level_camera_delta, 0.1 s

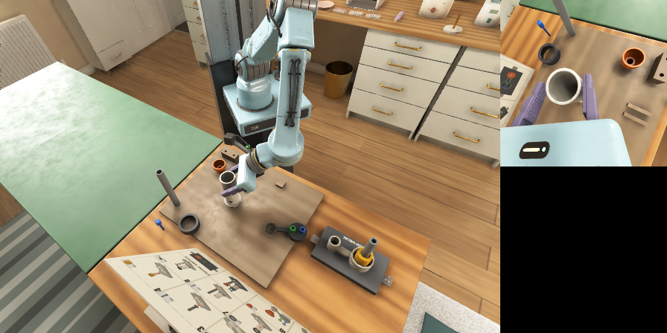R -108 582 452, -82 58 3, 5 1 100, 58. Camera 701, -6 77 63, 100 8 0

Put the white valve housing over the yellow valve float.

R500500500500500500460
